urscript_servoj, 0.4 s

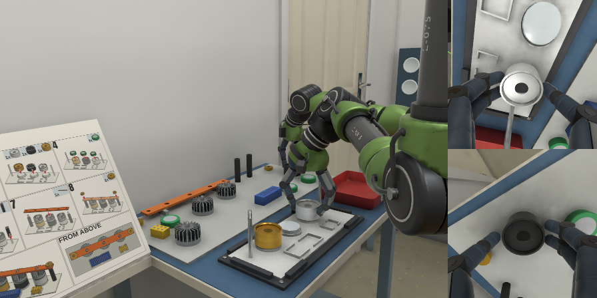R joints 6 9 93 -13 -63 -160, 597 -297 27, 0 0 -100, -92 40 0, 60, tips 0 -39 145, 12 38 147, -12 38 147. L joints -47 -7 113 -34 -83 -123, 385 -13 39, 0 0 -100, 98 21 0, 47, tips 0 32 145, 12 -32 146, -12 -31 146. Torso joints 650. Base. Camera 2 701 375, 64 -73 -24, -75 -66 -4
servoj([0.0967, 0.1634, 1.6151, -0.2317, -1.1020, -2.7917]) # right
rq_move(133) # right
set_thumb([0.000, -0.039, 0.145]) # right
set_index([0.012, 0.038, 0.147]) # right
set_middle([-0.012, 0.038, 0.147]) # right
servoj([-0.8268, -0.1244, 1.9689, -0.5910, -1.4516, -2.1503]) # left
rq_move(160) # left
set_thumb([0.000, 0.032, 0.145]) # left
set_index([0.012, -0.032, 0.146]) # left
set_middle([-0.012, -0.031, 0.146]) # left
set_torso([0.650])
set_base([0.000, 0.000, 0.0000])

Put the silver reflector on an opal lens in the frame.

rq_move(185) # right
set_thumb([0.000, -0.031, 0.145]) # right
set_index([0.012, 0.030, 0.147]) # right
set_middle([-0.012, 0.030, 0.147]) # right
servoj([-0.8270, -0.1247, 1.9686, -0.5916, -1.4506, -2.1494]) # left
rq_move(144) # left
set_thumb([0.000, 0.037, 0.145]) # left
set_index([0.012, -0.037, 0.146]) # left
set_middle([-0.012, -0.036, 0.147]) # left
set_base([0.000, 0.000, -0.0001])
